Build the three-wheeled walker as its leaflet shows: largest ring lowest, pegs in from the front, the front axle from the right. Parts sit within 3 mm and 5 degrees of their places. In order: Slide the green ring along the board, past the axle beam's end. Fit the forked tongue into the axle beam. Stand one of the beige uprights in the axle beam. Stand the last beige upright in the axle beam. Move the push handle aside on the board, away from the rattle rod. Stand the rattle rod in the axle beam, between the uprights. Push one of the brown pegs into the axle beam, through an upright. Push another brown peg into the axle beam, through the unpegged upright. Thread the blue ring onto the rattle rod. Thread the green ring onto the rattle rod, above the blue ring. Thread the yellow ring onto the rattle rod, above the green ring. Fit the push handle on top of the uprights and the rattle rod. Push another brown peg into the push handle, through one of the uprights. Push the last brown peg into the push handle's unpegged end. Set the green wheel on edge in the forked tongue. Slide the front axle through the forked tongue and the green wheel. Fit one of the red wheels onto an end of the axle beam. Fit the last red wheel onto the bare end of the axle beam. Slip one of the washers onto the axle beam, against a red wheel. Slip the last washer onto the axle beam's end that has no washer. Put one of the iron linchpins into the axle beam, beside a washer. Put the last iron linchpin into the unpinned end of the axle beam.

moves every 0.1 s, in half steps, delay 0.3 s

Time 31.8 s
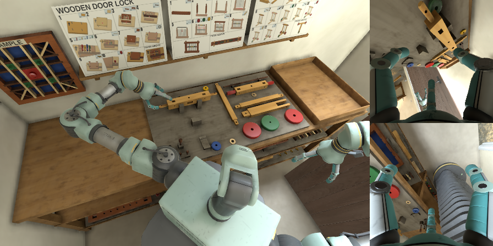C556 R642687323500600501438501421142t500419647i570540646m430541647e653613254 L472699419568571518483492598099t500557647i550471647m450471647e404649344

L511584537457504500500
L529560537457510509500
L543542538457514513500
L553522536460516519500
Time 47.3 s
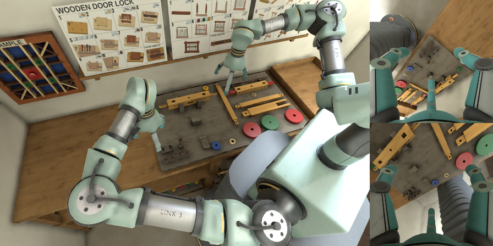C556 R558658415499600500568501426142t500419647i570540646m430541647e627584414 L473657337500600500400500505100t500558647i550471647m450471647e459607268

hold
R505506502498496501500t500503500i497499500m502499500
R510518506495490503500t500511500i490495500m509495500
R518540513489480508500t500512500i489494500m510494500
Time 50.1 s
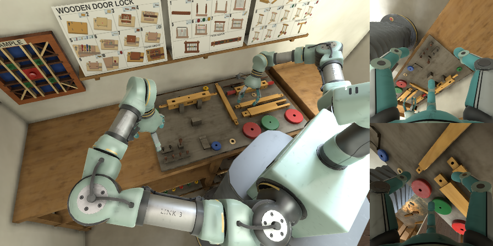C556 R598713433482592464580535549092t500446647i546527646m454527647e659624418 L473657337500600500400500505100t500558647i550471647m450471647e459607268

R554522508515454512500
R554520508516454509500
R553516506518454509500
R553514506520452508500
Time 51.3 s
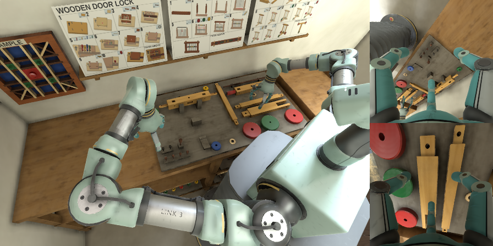C556 R624723438491598481514520597092t500446647i546527646m454527647e675628410 L473657337500600500400500505100t500558647i550471647m450471647e459607268

R545498503522454495500
R540496504520458496500
R536496504518462495500
R528496501514472497500
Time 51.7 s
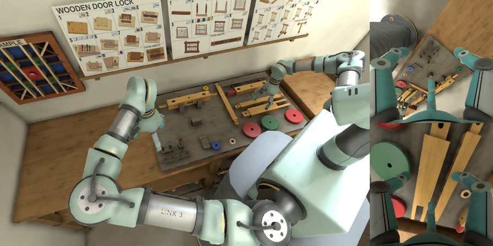C556 R631724439496599491489509599092t500446647i546527646m454527647e681628407 L473657337500600500400500505100t500558647i550471647m450471647e459607268

R520496499510480497500
hold
R505496497504494498500
hold
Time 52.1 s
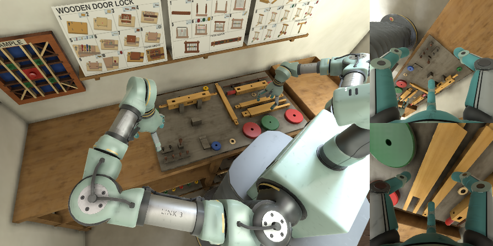C556 R637724440499600499471501596092t500446647i546527646m454527647e685628404 L473657337500600500400500505100t500558647i550471647m450471647e459607268

R501496497
hold
hold
hold
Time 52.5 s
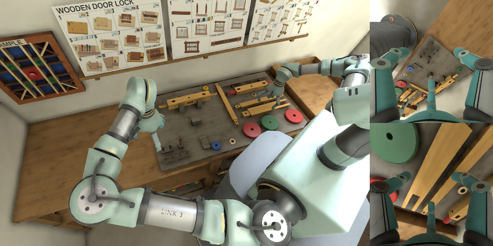C556 R637724440500600500469500595092t500446647i546527646m454527647e686628403 L473657337500600500400500505100t500558647i550471647m450471647e459607268

hold
R498496496
hold
R497496495
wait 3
R501510497
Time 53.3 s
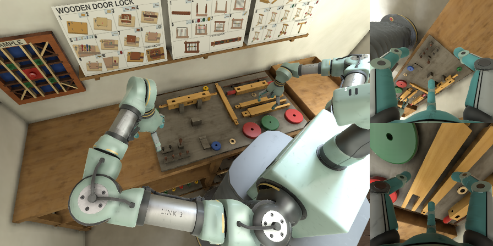C556 R637724440500600500469500595092t500446647i546527646m454527647e686628403 L473657337500600500400500505100t500558647i550471647m450471647e459607268

R499524498
R499542498
R499552498498500501500
R501556497
R501552497
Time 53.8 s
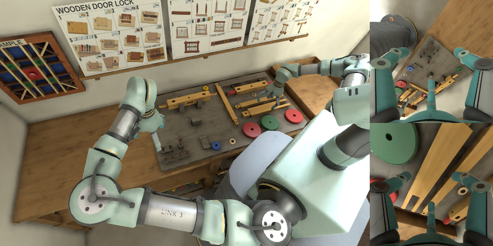C556 R637726440500600500469500595092t500446647i546527646m454527647e684628404 L473657337500600500400500505100t500558647i550471647m450471647e459607268

R501542497
R501528497
R501516497
hold
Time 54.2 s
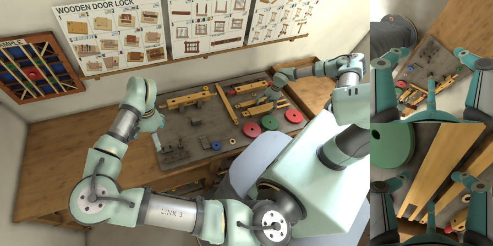C556 R637735440500600499469501595092t500446647i546527646m454527647e680630407 L473657337500600500400500505100t500558647i550471647m450471647e459607268

hold
Rt500504500i496498500m504498500
Rt500505500i496497500
Rt500505500i496497500m504498500
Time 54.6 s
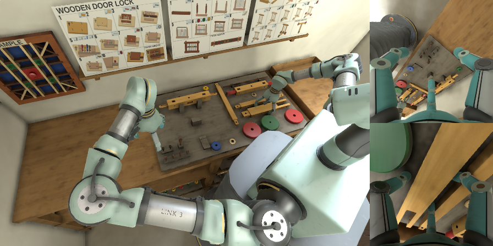C556 R637738440500600499469500595092t500446647i546527646m454527647e678631408 L473657337500600500400500505100t500558647i550471647m450471647e459607268

Rt500505500i496497500m504497500
Rt500505500i496498500m504497500
Rt500505500i496498500m504497500
Rt500501500i496497500m499500500
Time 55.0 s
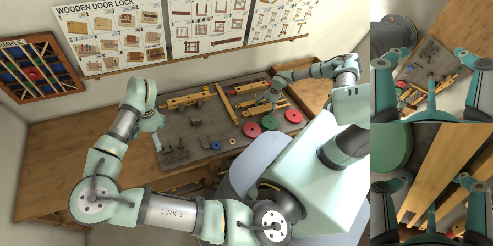C556 R637738440500600499469500595082t500451647i543524646m457525647e678631408 L473657337500600500400500505100t500558647i550471647m450471647e459607268

Ri496497500m499500500
Ri496497500
Ri496497500
Ri496497500
Ri496496500
Rt500504499i497496499m504497499
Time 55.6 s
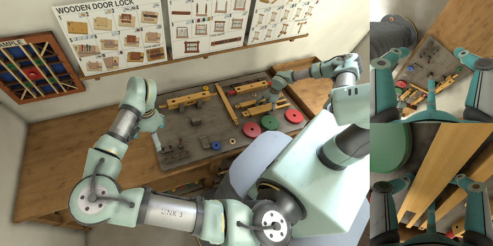C556 R637738440499600499469500595076t500453647i537523647m459524647e678631408 L473657337500600500400500505100t500558647i550471647m450471647e459607268

Rt500510498i490492497m512493498
Rt500516497i483488495m519489496
Rt500518497i483487495m517489496
Rt500522495i486486495m512488496
Ri491486496m506488497
Rt500520496i493485496m504487498
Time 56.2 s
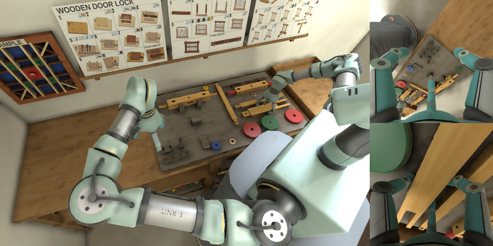C556 R637738440500600499469500595062t500454647i528521645m470521645e678631408 L473657337500600500400500505100t500558647i550471647m450471647e459607268

Ri494484496m504486498
hold
Ri495483496m503485497
hold
Ri496483496m502485497
hold
Ri497483497m501486498
Ri498482497m500486498
R498488496
R498474496
R498452496
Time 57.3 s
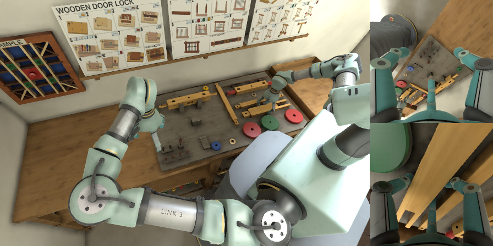C556 R637738440500600499469500595060t500453647i526519645m471519645e678631408 L473657337500600500400500505100t500558647i550471647m450471647e459607268

R496432497502502499500
R476420492499510498500
R444422484497524495500
R410428475496536493500
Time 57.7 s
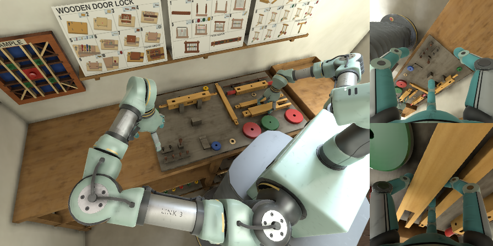C556 R637733440500600500469500595060t500452647i526518645m471518645e681630406 L473657337500600500400500505100t500558647i550471647m450471647e459607268

R390438468498544492500
R380444461498546492500
R378450453498548492500
R377454447499550494500
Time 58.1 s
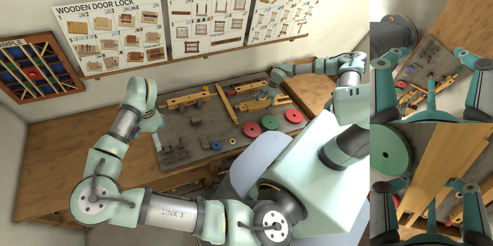C556 R626722437502600498485502599060t500452647i526518645m471518645e678627409 L473657337500600500400500505100t500558647i550471647m450471647e459607268

R379460442499550494500e400486546
R379466437502550495500
R378472436502550495500i488490495m512492496
R379478433503550496500
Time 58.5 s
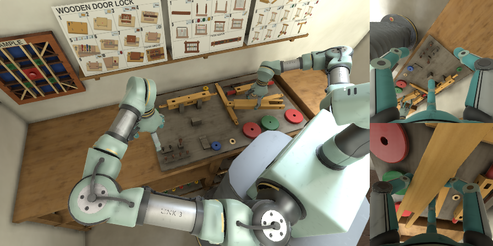C556 R606715430506600497512503599060t500452647i526518645m471518645e665626416 L473657337500600500400500505100t500558647i550471647m450471647e459607268

R380484432503550496500
R382488431502550499500i492487495m506489497
R382494431502550499500
R385500432504550500500i494486496m504487497
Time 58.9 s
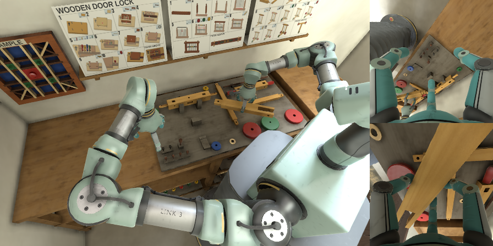C556 R587712420508600496538500592056t500454647i522520645m476520645e647625421 L473657337500600500400500505100t500558647i550471647m450471647e459607268

R386506434504550500500
R386512438505550502500
R388518442506550503500i495485496m504487497
R389524448505550504500
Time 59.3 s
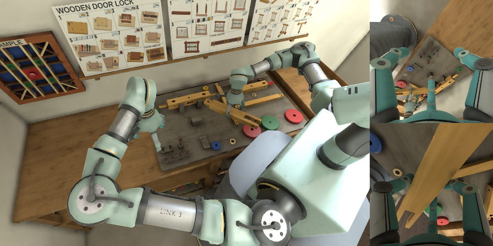C556 R568712410508600496562498578055t500454647i522520644m476520645e629629423 L473657337500600500400500505100t500558647i550471647m450471647e459607268

R392530453506550506500
R394536461506550506500
R398540470506550508500i496485496m503487497
R409538478506544508500
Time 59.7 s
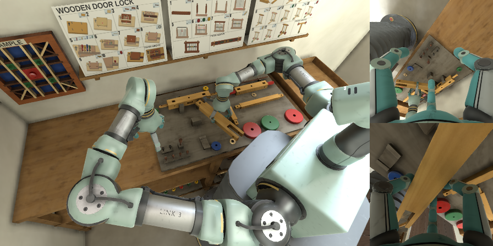C556 R550716401506600497581497558055t500453647i522520644m476519645e611635421 L473657337500600500400500505100t500558647i550471647m450471647e459607268

R429534485504536507500
R452522491503524505500i497484496m502487497
R476510497
hold
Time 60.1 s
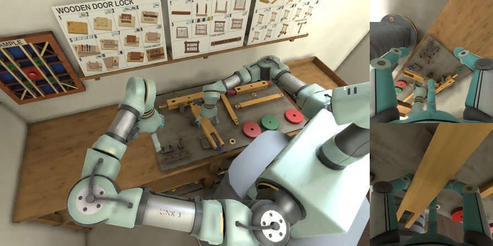C556 R534723397502600499593498536055t500453647i522519644m476519645e598643416 L473657337500600500400500505100t500558647i550471647m450471647e459607268

hold
R502496499
R502496499501500502500i498485497m501487498
hold
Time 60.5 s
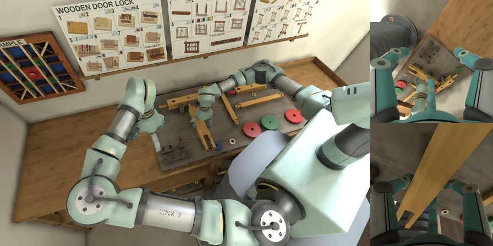C556 R531725397501600500595499530055t500453647i522519644m476519644e596645415 L473657337500600500400500505100t500558647i550471647m450471647e459607268

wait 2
R503498501500498504500i499484497m500486498
R505500504501498506500
R502500508502498508500
R501500511
R499498514
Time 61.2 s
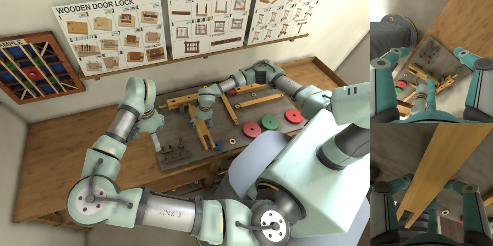C556 R531725397500600500595500531056t500452647i522519644m475518645e596645415 L473657337500600500400500505100t500558647i550471647m450471647e459607268

R499496514
R499496514i500484497m499486498
R498496513
R498496513
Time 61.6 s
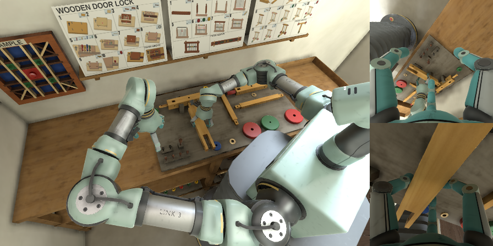C556 R530726399497600501595503531056t500452647i522518644m475518645e598645416 L473657337500600500400500505100t500558647i550471647m450471647e459607268

R498496513
R497496515
R497496515
R497496515
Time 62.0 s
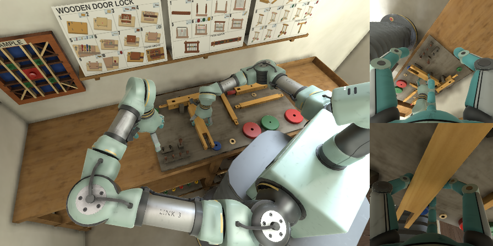C556 R530726401497600501595502531056t500452647i522518644m475518645e597645416 L473657337500600500400500505100t500558647i550471647m450471647e459607268

R499496514
R498496513
R498496513
R498496513
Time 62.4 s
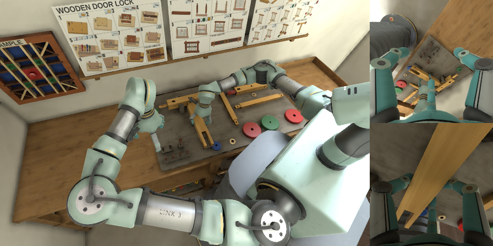C556 R529726404497600501595502531056t500452647i522518644m475518645e597645416 L473657337500600500400500505100t500558647i550471647m450471647e459607268

R499496514
R499496514
R497496515
R496496514
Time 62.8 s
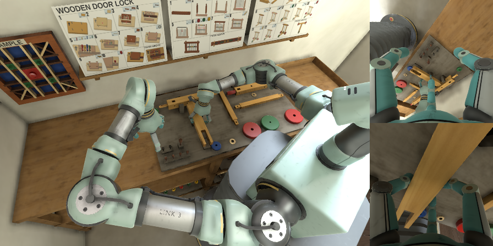C556 R528726406497600501595502531056t500452647i522518644m475518645e597645415 L473657337500600500400500505100t500558647i550471647m450471647e459607268

R498496513
R498496513
R498496513
hold
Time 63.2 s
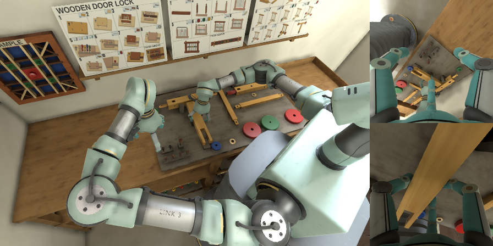C556 R527726409497600501595503531056t500452647i522518644m475518645e596645415 L473657337500600500400500505100t500558647i550471647m450471647e459607268

hold
hold
R500496504501500502500
hold
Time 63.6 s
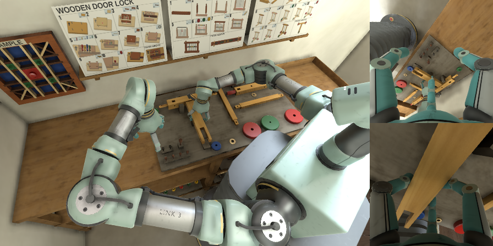C556 R527726410497600501595502532056t500452647i522518644m475518645e596645415 L473657336500600500400500505100t500558647i550471647m450471647e459607268

hold
R502496499
hold
R502496499500500500500
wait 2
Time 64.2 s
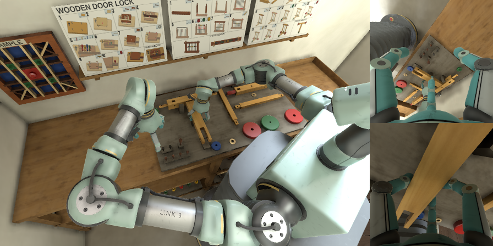C556 R527726410497600501595503532056t500452647i522518644m474517645e596645415 L473657337500600500400500505100t500558647i550471647m450471647e459607268

R502496499501500502500
hold
hold
Rt500517497i500490499m501493499
R501496502t500505500i500497500m500497500
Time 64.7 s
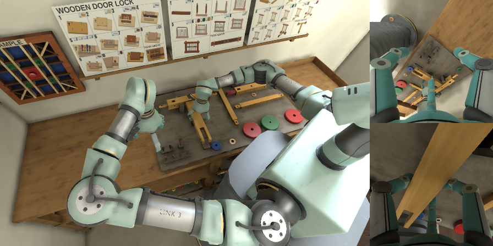C556 R527726410497600501595503532056t500452647i522518644m474517645e596645415 L473657337500600500400500505100t500558647i550471647m450471647e459607268

R500496504t500499500i501500500m499500500
Rt500498500i502501500m498501500
Rt500497500i504501500m497501500
Rt500496500i506502500m495502500
Rt500489500i523509501m481509501
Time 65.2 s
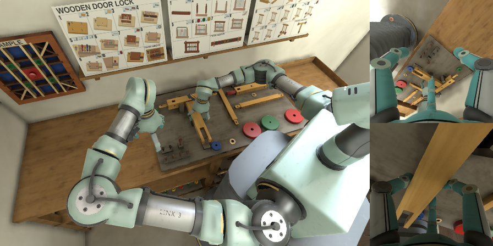C556 R527725410497600501595503532059t500450647i522520645m473519645e596645415 L473657337500600500400500505100t500558647i550471647m450471647e459607268

R504498498t500493499i524508501m482508501
Rt500499499i516505501m488505501
Rt500504499
Rt500505500i501499500m498500500
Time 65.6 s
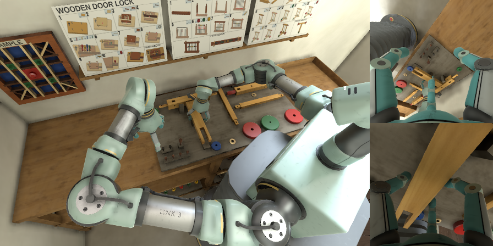C556 R526725411496600501595503532083t500442647i536525646m461524646e596645415 L473657337500600500400500505100t500558647i550471647m450471647e459607268

Ri500499500m499500500
hold
hold
R504494498
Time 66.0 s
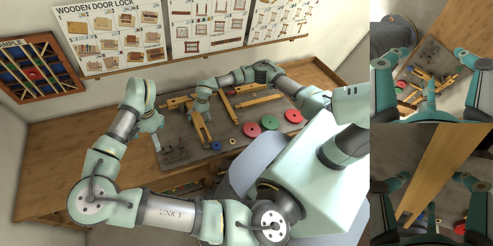C556 R526725411496600501595503532092t500445646i547527646m454527647e596645415 L473657337500600500400500505100t500558647i550471647m450471647e459607268

R504482498
R504466498
R504442498
R504422498t500504500i495497500m504497500
R504400498t500511500i489494500m510494500
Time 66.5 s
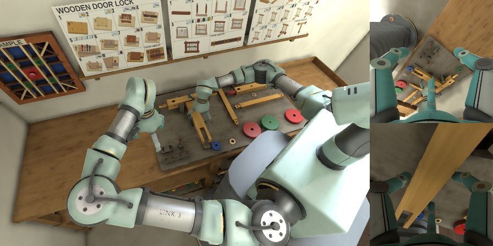C556 R527724411497600501595503532092t500446646i547527646m454527647e596643416 L473657337500600500400500505100t500558647i550471647m450471647e459607268

R504382498t500512500i489494500m510494500
R504368498t500511500i491495500m510495500
R504362498t500508499i490494498m510494498
R504364498t500503500i498498500m503498500
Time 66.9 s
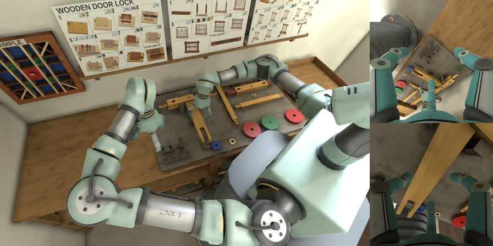C556 R527712411496600501595503532077t500453647i540523646m460523647e598635418 L473657337500600500400500505100t500558647i550471647m450471647e459607268

R504376498t500508498i491494498m510494498
R504414498t500500501i502501501m499501501
R504452498t500498501
hold
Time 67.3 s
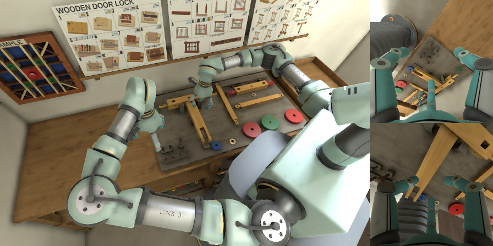C556 R527691411496600501595503532057t500463646i531518646m468518646e599621419 L473657337500600500400500505100t500558647i550471647m450471647e459607268

hold
hold
Rm499500500
hold
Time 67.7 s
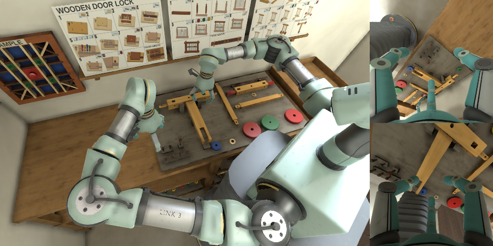C556 R527683410497600501595503532059t500462647i532519646m468519647e599617419 L473657337500600500400500505100t500558647i550471647m450471647e459607268

R504498498
R506498499
hold
hold
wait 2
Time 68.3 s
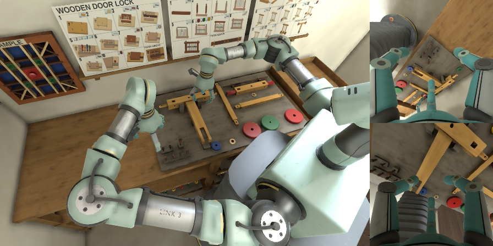C556 R527683410497600501595503532060t500462647i533519646m467519647e600617419 L473657337500600500400500505100t500558647i550471647m450471647e459607268

R502504499 L504502498
R502516499e493522499 L504514498e501518506
R502534499e493542499 L504532498e501536506
R504552498e495558498 L502552499e501556506
R504566498e495570498 L502566499e498568505
R502560499e495562498 L502560499e500562504
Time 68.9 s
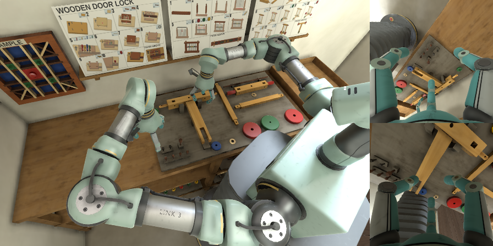C556 R527684411497600501595503532060t500462647i533519646m467519647e600620419 L473658337500600500400500505100t500558647i550471647m450471647e459608268

R502558499e495562498 L502558499e500560504
R502556499e495560498 L504556498e500560504
R504554498e495560498 L504556498e501560506
R504550498e495558498 L504550498e501558506
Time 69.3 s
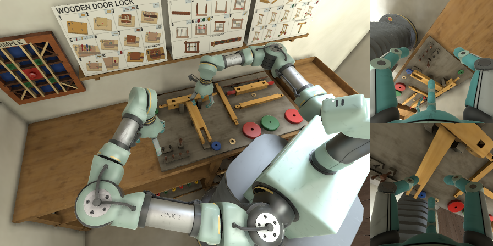C556 R527695411497600501595503532060t500462647i533519646m467519647e600630419 L473668337500600500400500505100t500558647i550471647m450471647e459618268

R504540498e495552498 L502540499e501550506
R504524498e495536498 L502524499e501532506
hold
R502500499
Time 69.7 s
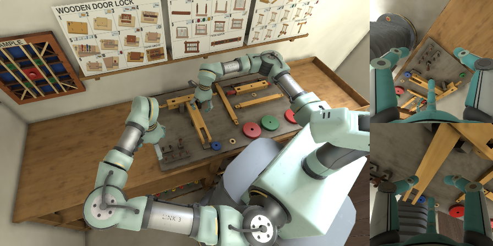C556 R527704411497600501595503532060t500462647i533519646m467519647e600639419 L473678336500600500400500505100t500558647i550471647m450471647e459628268

hold
hold
hold
R505498502500506500500
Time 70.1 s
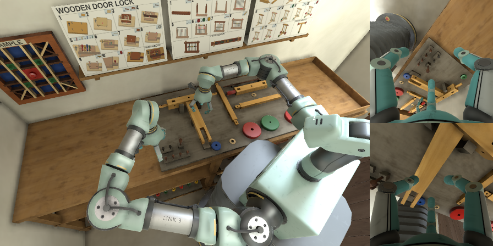C556 R527706410497600501595503532060t500462647i533519646m467519647e600641419 L473680337500600500400500505100t500558647i550471647m450471647e459629268

R509496504497512499500
R517492511497522499500
R525490518495532498500
R533488523493542499500
R534488525492546497500
